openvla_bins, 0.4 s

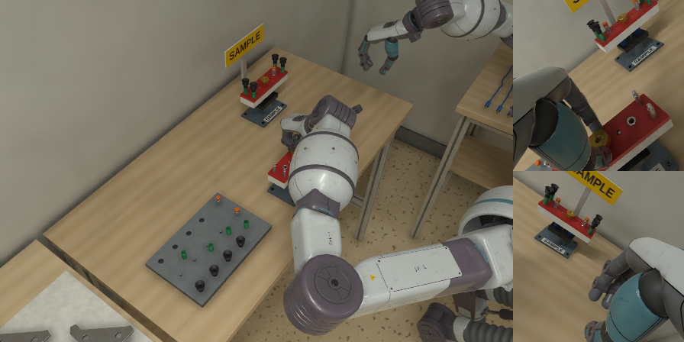R 365 -321 1463, 0 67 75, -80 -44 40, 28, tips 21 34 153, 34 82 155, 9 82 154. L 114 -56 1346, 0 65 76, 69 55 -47, 9, tips 22 -39 153, 23 -82 154, 9 -55 79. Camera 1123, 0 -66 -75

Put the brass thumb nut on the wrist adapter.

128 128 128 128 128 128 61 128 128 128 128 128 128 128 128 128 128 127 128 128 128 128 30 125 154 137 123 100 136 128 128 128
